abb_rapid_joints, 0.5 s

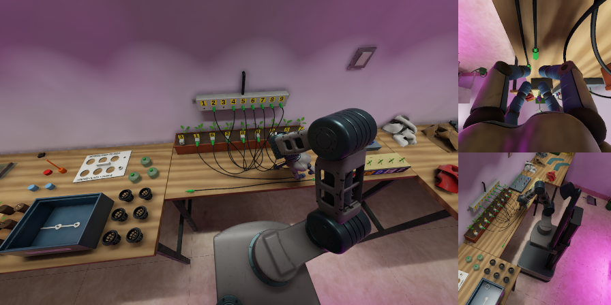R joints 78 -95 24 128 45 34 42, 385 -288 74, -3 -62 -78, 66 -60 45, 29, tips 0 -24 158, 24 0 157, 0 24 158, -24 0 157. Torso joints 536. Base. Head -8 50. Camera 16 152 724, 64 -9 -77, -14 -99 0
MoveAbsJ [77.9,-95.1,23.7,127.7,45.1,34.2,42.2], vmax, fine, tool0;
g_MoveTo 28.5;
Set_thumb [0.0,-23.8,157.7];
Set_index [24.0,0.0,157.3];
Set_middle [0.0,23.7,157.6];
Set_ring [-23.6,0.0,157.4];
Set_torso [536.2];
Set_base [0.0,0.0,0.0];
Set_head [-8.1,49.9];

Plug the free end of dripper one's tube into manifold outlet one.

MoveAbsJ [77.3,-93.9,28.7,127.4,43.5,30.2,43.1], vmax, fine, tool0;
g_MoveTo 29.2;
Set_thumb [0.0,-24.2,157.8];
Set_index [23.8,0.0,157.3];
Set_middle [0.0,23.8,157.1];
Set_ring [-24.1,0.0,157.9];
